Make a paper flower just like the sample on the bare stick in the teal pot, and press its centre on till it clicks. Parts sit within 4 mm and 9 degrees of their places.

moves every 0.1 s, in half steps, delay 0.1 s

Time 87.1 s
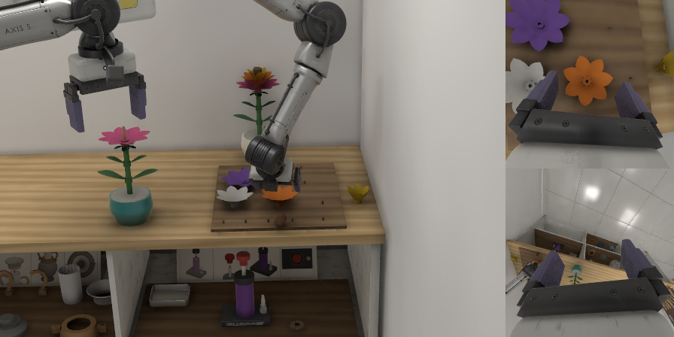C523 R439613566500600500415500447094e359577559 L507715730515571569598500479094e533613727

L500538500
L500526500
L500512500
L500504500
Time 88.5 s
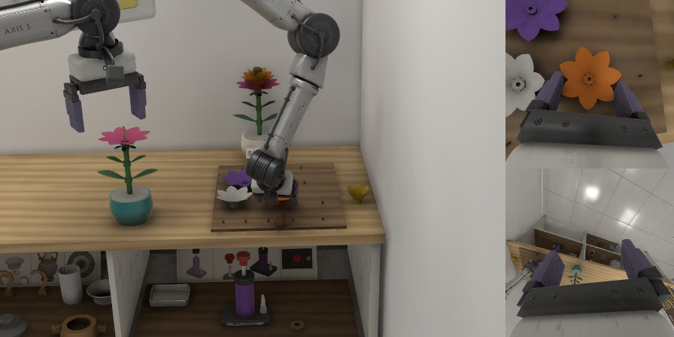C523 R439613566500600500415500447094e359577559 L507723730515571569598500479079e529618724

hold
hold
L500490500500500500492
L500474500
L494452500500498500500
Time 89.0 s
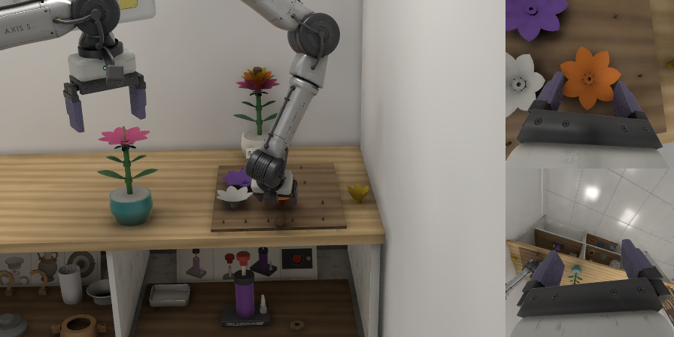C523 R439613566500600500415500447094e359577559 L507722730515571569598500479077e529618725

L482428499502494501500
L457418497502488501500e524458519
L430422492500482500500
L412432489500478500500
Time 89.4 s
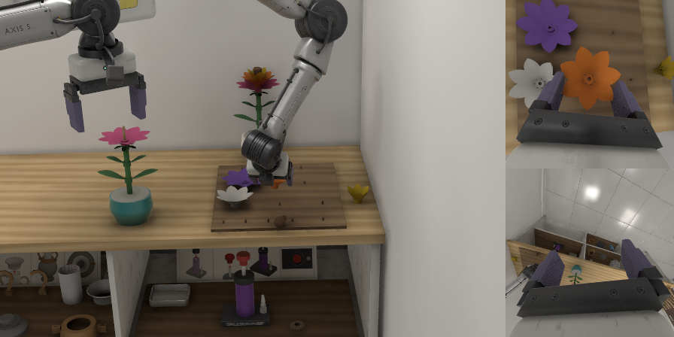C523 R440613566500600500415500447094e359577559 L502708729512571570599500483076e534610729

L403434491502476501500
L405434492502476501500
L403434491501476502500
L404434489499474502500
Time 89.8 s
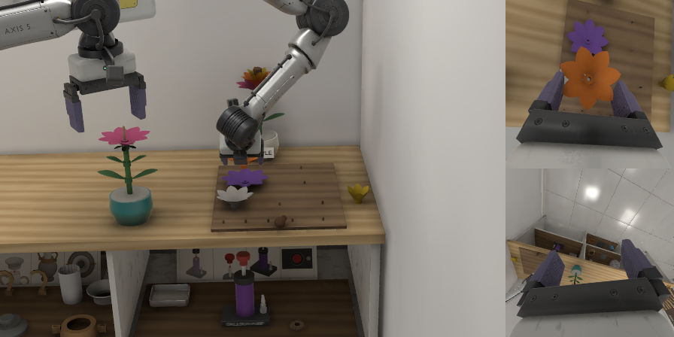C523 R439613566500600500415500447094e359577559 L483693727501571571600499500076e534609731

L404434489500474500500e492514492
L406434490502476501500
L406434490502476501500
L404434489501476502500
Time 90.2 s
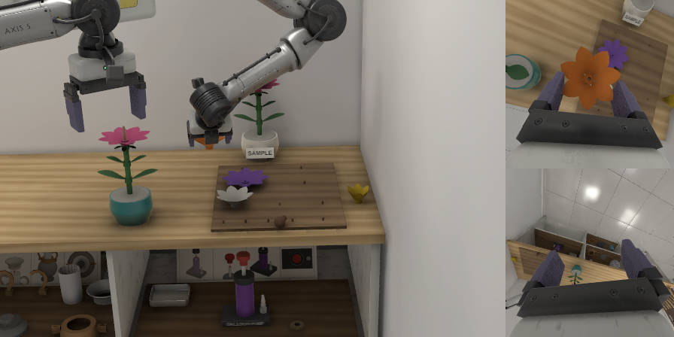C523 R439613566500600500415500447094e359577559 L463679725488571569598499518076e533612730

L406434490501476502500
L402440487500474500500
L398452488500474500500
L391466488499476502500
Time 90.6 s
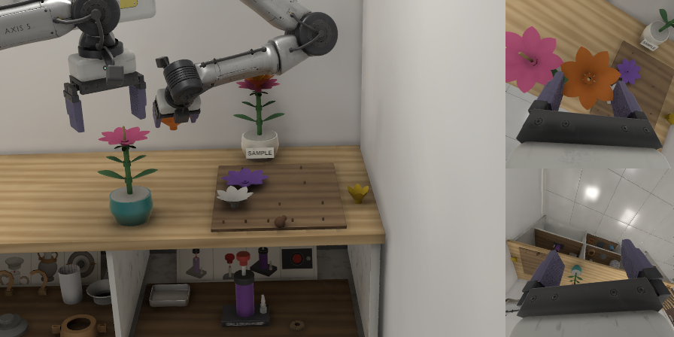C523 R440613566500600500415500447094e359577559 L442665723475571566594500535076e526621727

L394482487499476502500
L408494486500480500500e436558477
L436502492500486500500e453538483
L464502495500492500500
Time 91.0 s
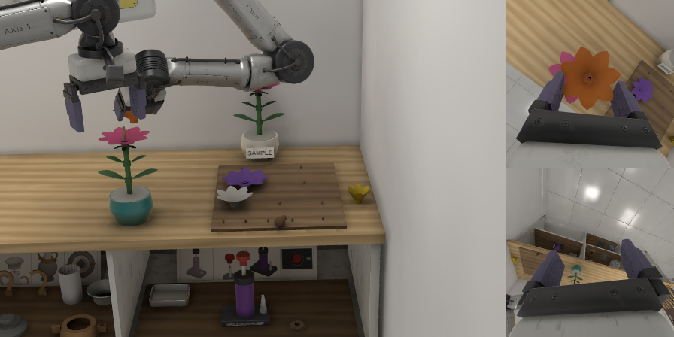C523 R439613566500600500415500447094e359577559 L420661720464571561586500551076e512635722

hold
hold
hold
hold
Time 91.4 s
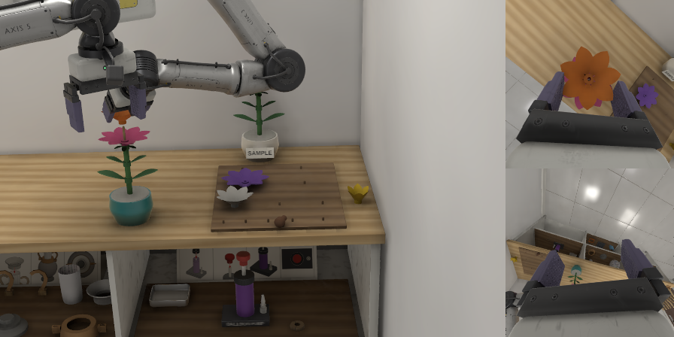C523 R439613566500600500415500447094e359577559 L416661719462571560584500554076e509637721

hold
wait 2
L500506500
L501512498
L501514498
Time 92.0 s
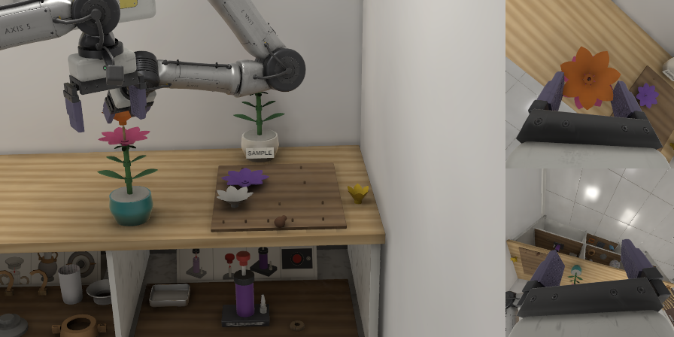C523 R439613566500600500415500447094e359577559 L416662719462571560584500553076e509637721

L500512500
L502516501
L500522500
L500526500499500502500
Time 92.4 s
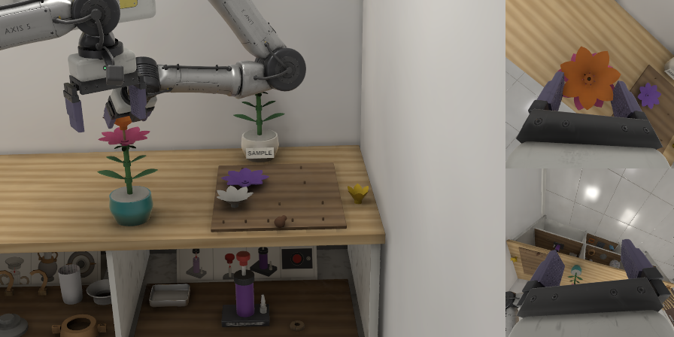C523 R439613566500600500415500447094e359577559 L416665719462571560585500553076e509637722

L500526500
L500524500
L498520499
hold
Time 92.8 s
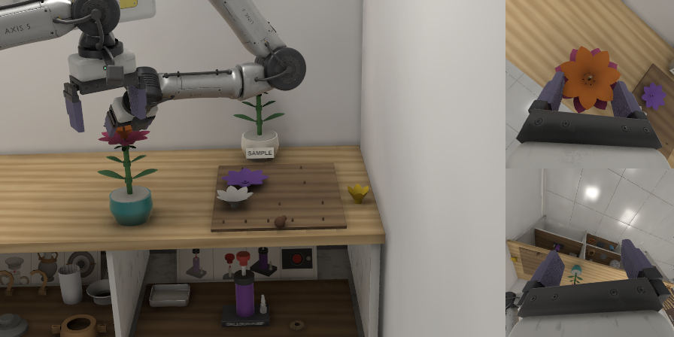C523 R439613566500600500415500447094e359577559 L416670719462570560584500554076e509637723

L500504500
hold
L500500500
L500500500500500500512
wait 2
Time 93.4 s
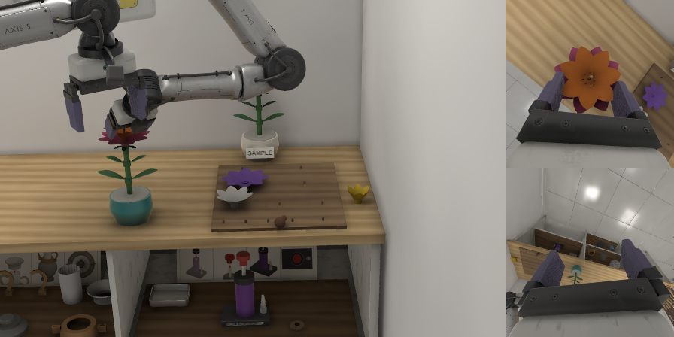C523 R439613566500600500415500447094e359577559 L416671719462571560585500553076e509637723

hold
hold
hold
L501496498
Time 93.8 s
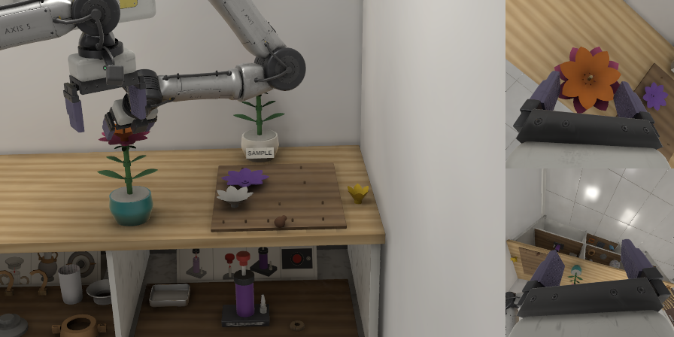C523 R439613566500600500415500447094e359577559 L416671719462571560585500553088e509637723

L504486493
L511474488
L530458481500504500500
L549454480500512500500
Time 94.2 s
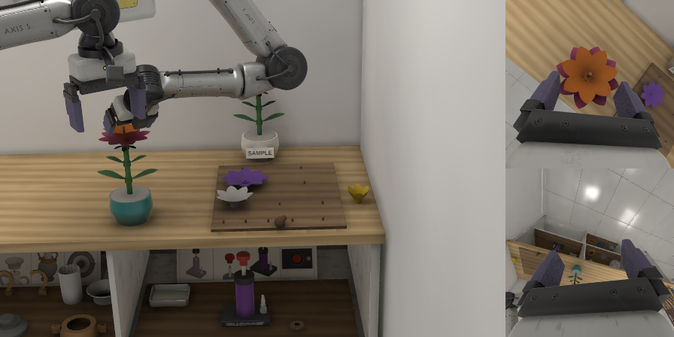C523 R439613566500600500415500447094e359577559 L418667718462570560585500553088e510636722

L574482494500522500500
L592518514500530500500
L601536524501536498500
L604540523501536498500
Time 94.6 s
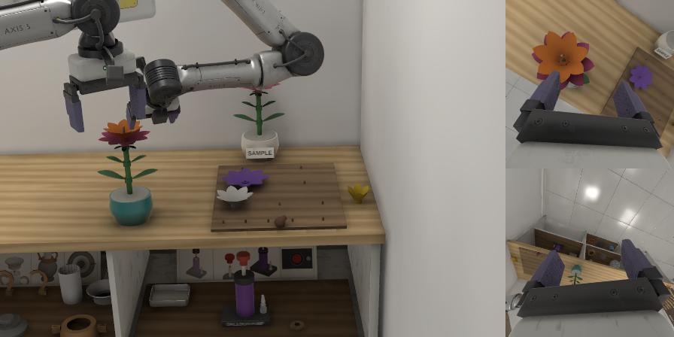C523 R439613566500600500415500447094e359577559 L434666717473571565593501538088e519629721

L602540520500536500500
L604540523500536500500e541452511
L602538522500536500500
L602538520501536498500
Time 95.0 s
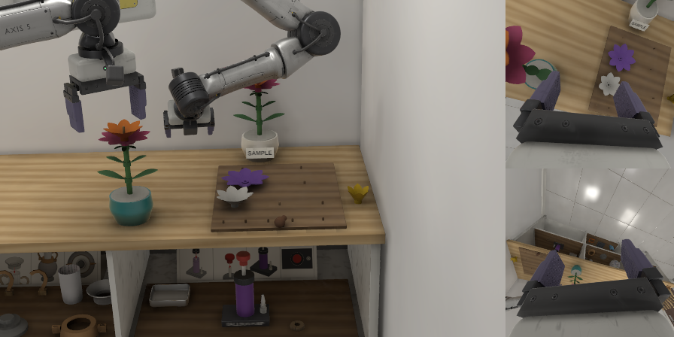C523 R439613566500600500415500447094e359577559 L457675722491571570599501512088e529618724

L602538520501536498500
L602540520500536500500
L602538520500536500500
L600538520500536500500
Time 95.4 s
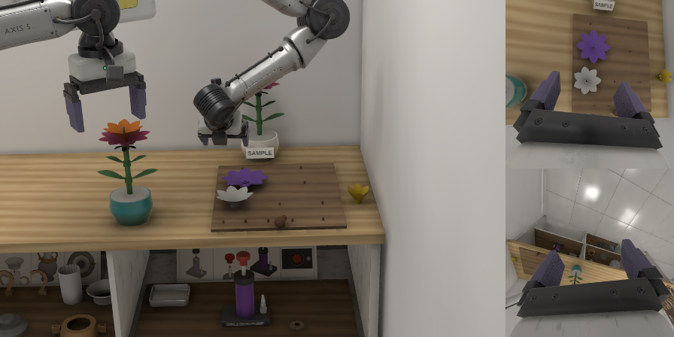C523 R439613566500600500415500447094e359577559 L479683726510571570599501485088e535610728

L601540518498536499500e514470510
L601540518498536499500
L601538518499536498500
L601538518501536498500
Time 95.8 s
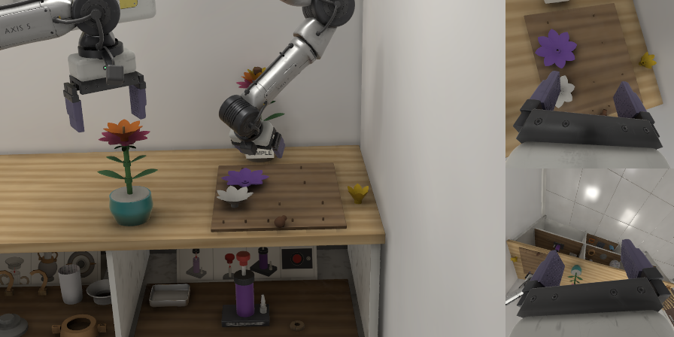C523 R439613566500600500415500447094e359577559 L498690730526571565593501462088e538603731

L601538518500536500500
L601538516498536499500
L599538518498536499500
L599538518500536500500
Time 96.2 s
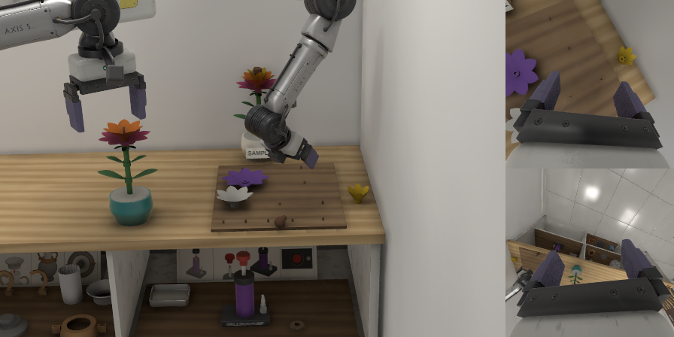C523 R439613566500600500415500447094e359577559 L523700734545571555577500436088e539599734

L599536518500536500500
L599536516498536499500
L595536517498534499500e493506519
L585534514500532500500e489512520
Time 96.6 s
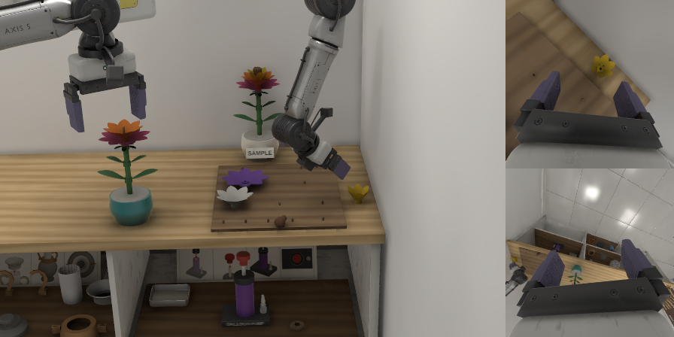C523 R439613566500600500415500447094e359577559 L544708738558571541557500418088e539598736

L563526512500524500500
L540516504498514499500
L518508501498508499500
hold
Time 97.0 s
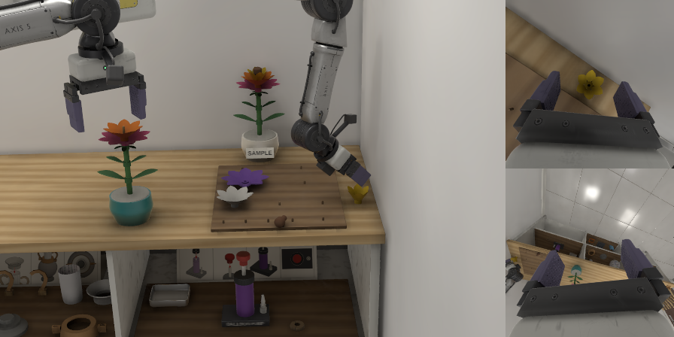C523 R439613566500600500415500447094e359577559 L556713740563571532545500411088e537600738

hold
hold
hold
L508510500500496500492
L516522500500492500500
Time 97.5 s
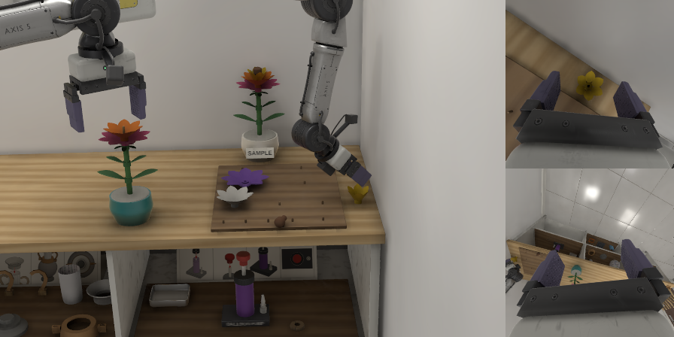C523 R439613566500600500415500447094e359577559 L557713740564571531543500410088e537600738

L516538500
L510546501
L504540499500498500492
L502528499
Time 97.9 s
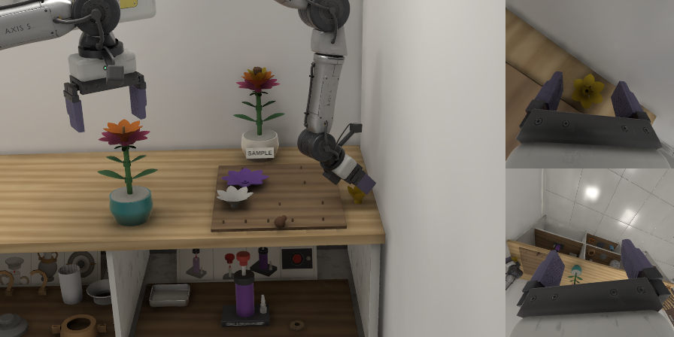C523 R439613566500600500415500447094e359577559 L560720740563571533547500412080e535607735

L501514498500500500492
hold
L499500502
hold
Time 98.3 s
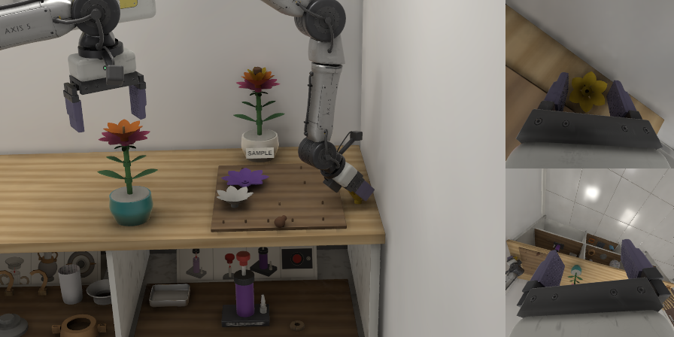C523 R439613566500600500415500447094e359577559 L560724740562571533547500412064e533610733

hold
hold
L500500500500500500492
hold
hold
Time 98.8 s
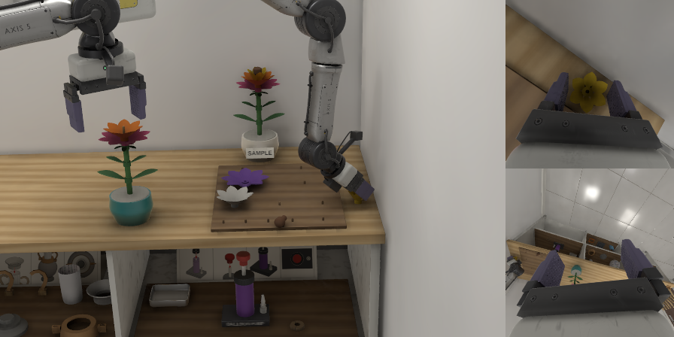C523 R439613566500600500415500447094e359577559 L560724740562571533547500412064e533610733

hold
L500500500500500500492
hold
hold
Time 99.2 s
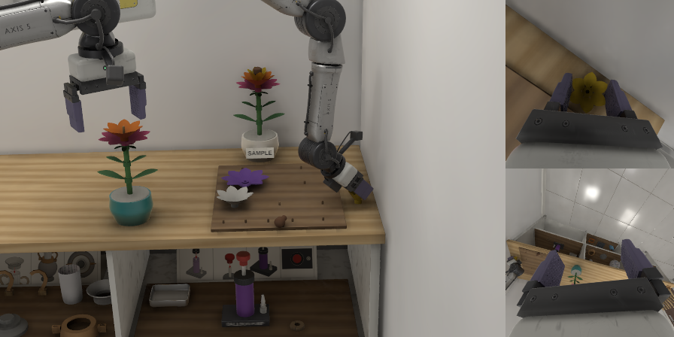C523 R439613566500600500415500447094e359577559 L560724740562571533547500412054e533610733

hold
L500492500500500500492
L500478500
L494456498500502500500
L484432498500504500500
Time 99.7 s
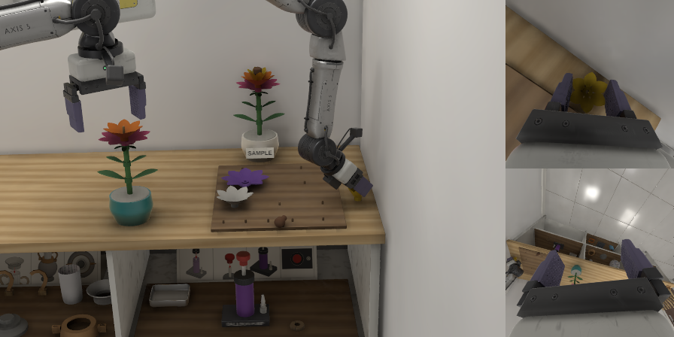C523 R439613566500600500415500447094e359577559 L560721740562571533547500412053e534608734

L460428494500510500500
L432440491500518500500e511460528
L408454486500524500500e506476518
L403458485500526500500e500490515
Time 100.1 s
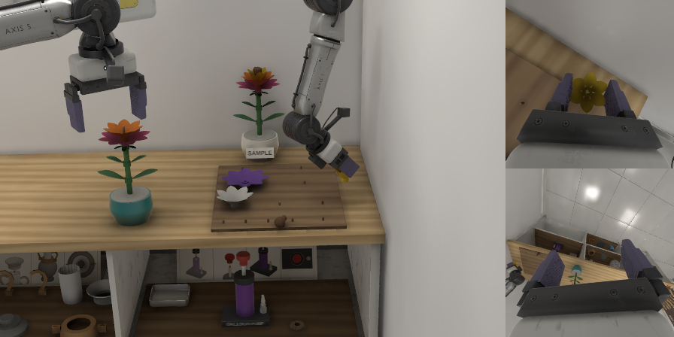C523 R440613566500600500415500447094e359577559 L549707739565571527538500408053e538597741

L404458487500526500500e493498521
L404460487500524500500e488506522
L402460487498524499500
L402460487498526499500
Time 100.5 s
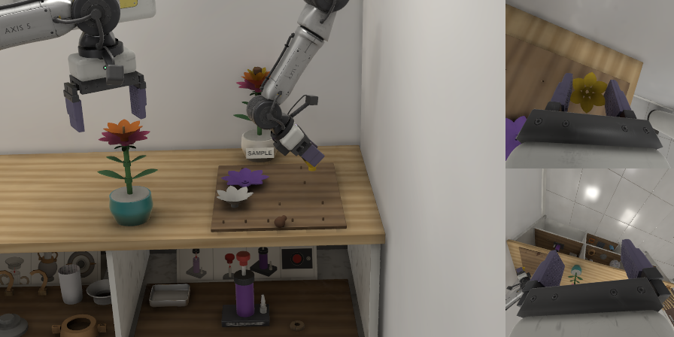C523 R439613566500600500415500447094e359577559 L528698736569571515521500402053e537596745

L402460487500526500500
L402460487500526500500e481532508
L401460484500526500500e475536516
L400458486501526498500e469542517
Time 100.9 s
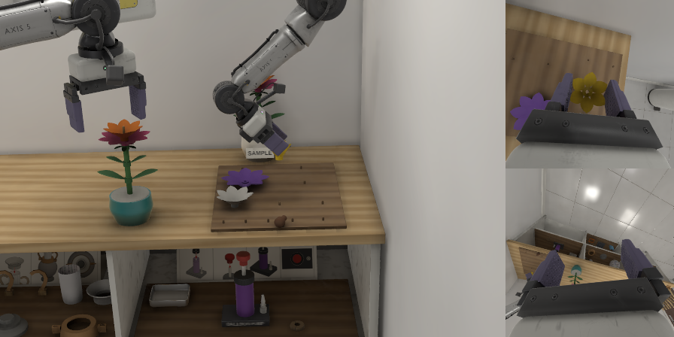C523 R439613566500600500415500447094e359577559 L508689733570571501502500400053e534600747

L400458486501526498500e461546521
L400460486500524500500e455548530
L400460486500524500500e447548536
L398458486498526499500e441548536
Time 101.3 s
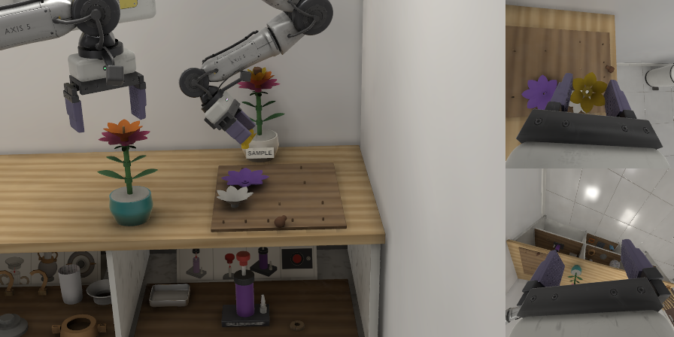C523 R439613566500600500415500447094e359577559 L487680730569571489484500401053e527609752

L398458486498526499500e430544546
L398460486500526500500e420538560
L400458488500526500500e413532562
L400458488498526499500e412530553
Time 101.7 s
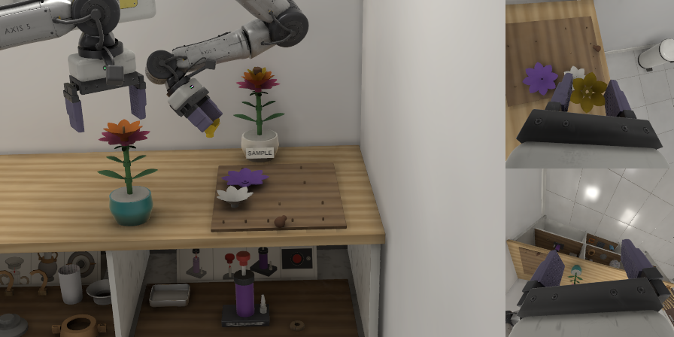C523 R439613566500600500415500447094e359577559 L465671727566571476466500406053e512618762

L398458486498526499500e409526547
L398460486500526500500e405518547
L398466486500524500500e400510550
L396474487498526499500e393500553
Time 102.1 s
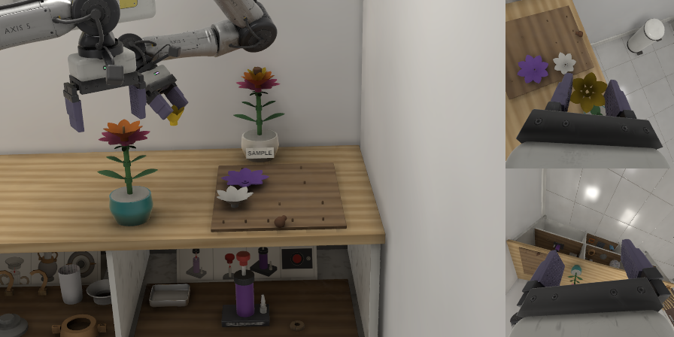C523 R439613566500600500415500447094e359577559 L444662724561571464449500414053e493624773

L396484487498526499500e394490549
L400494486499524502500e398484544
L416500488499520502500e417484532
L440502493500514500500
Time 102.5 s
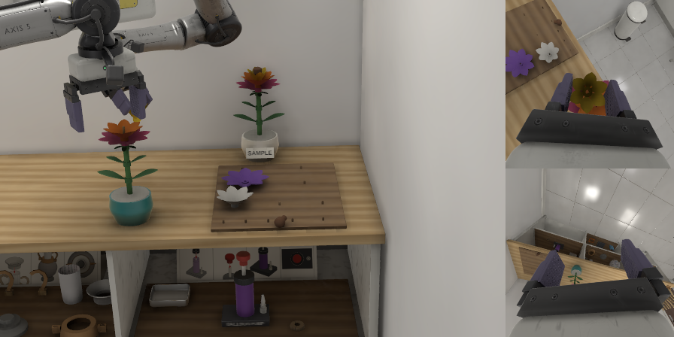C523 R439613566500600500415500447094e359577559 L422659721553571454435500424053e470622783

L466502495500508500500
L486502498499504502500
hold
hold
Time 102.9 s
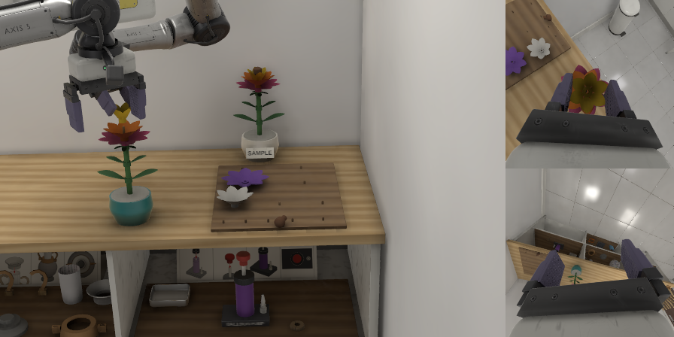C523 R439613566500600500415500447094e359577559 L416659721551571451431500428053e462622785

hold
hold
L501508498
L501516498
L501516498
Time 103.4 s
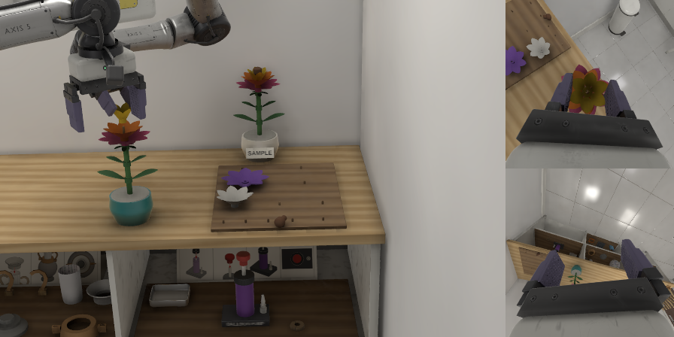C523 R439613566500600500415500447094e359577559 L416660721550571451431500428053e463622785

L502514501
L502518501
L500522500
L500524500501500498500
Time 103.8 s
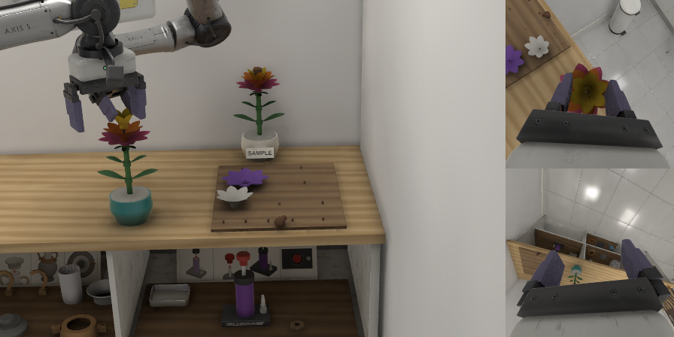C523 R439613566500600500415500447094e359577559 L416663720550571451431499428053e463623784

L500520500
L500512500
hold
hold
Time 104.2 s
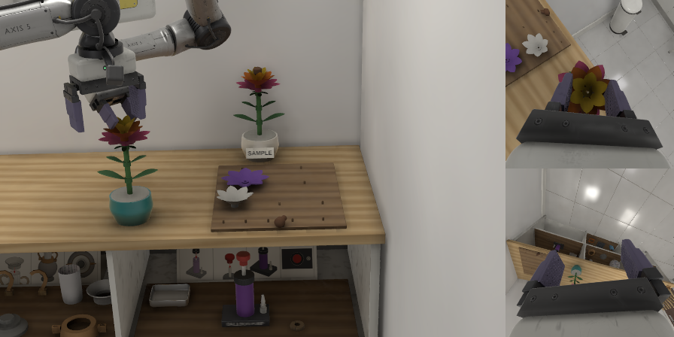C523 R439613566500600500415500447094e359577559 L416667720551571451431500428053e463624783

hold
L500500500500500500510
L500500500500500500507
hold
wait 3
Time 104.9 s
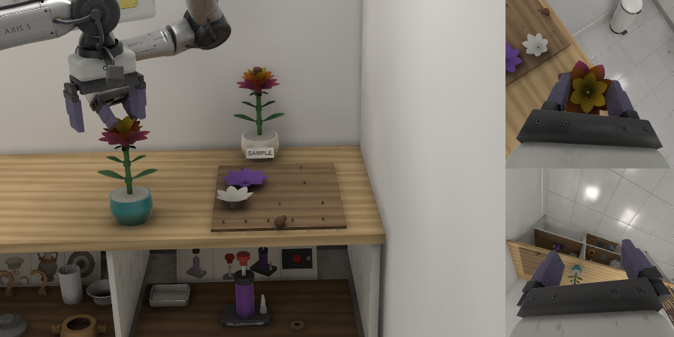C523 R439613566500600500415500447094e359577559 L416668720551571451431500428059e463624783

L498492501
L495476505
L500460506501504502500
L520450503507512506500
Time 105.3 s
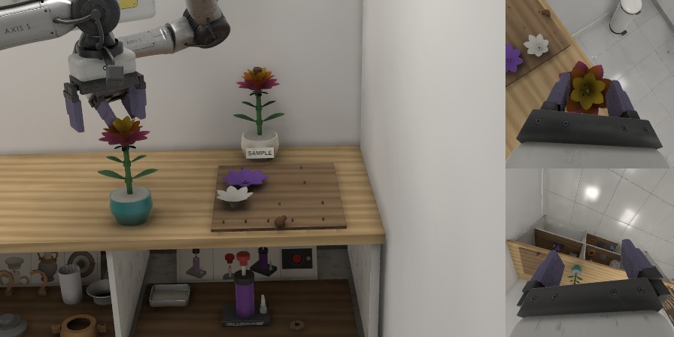C523 R439613566500600500415500447094e359577559 L415664721551571451430500428060e462623783

L547460494510522509500
L573484482513528512500e605482492
L585508475515530512500
L586522473517532513500
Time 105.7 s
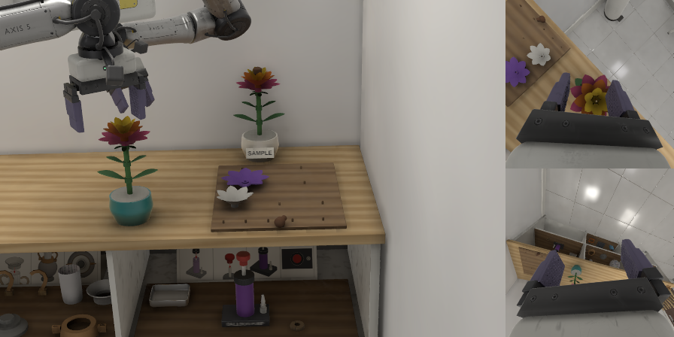C523 R439613566500600500415500447094e359577559 L427658719537579450419500441060e476619785

L580534478518532511500
L578546479518532509500
L574554478520532509500
L572558479521532507500
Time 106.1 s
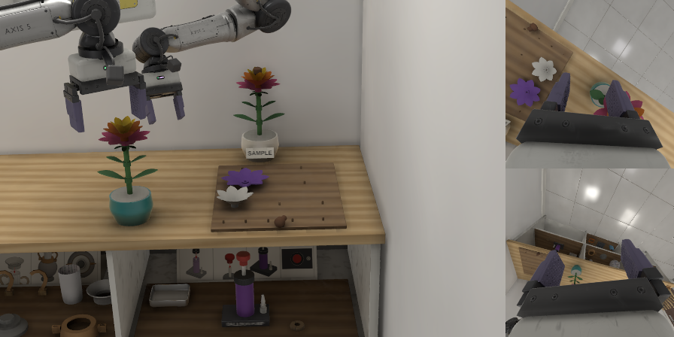C523 R439613566500600500415500447094e359577559 L444666714519587455408500462060e501613777

L573562482521534506500
L572564484521534506500
L572562484522532504500
L572562484522532504500
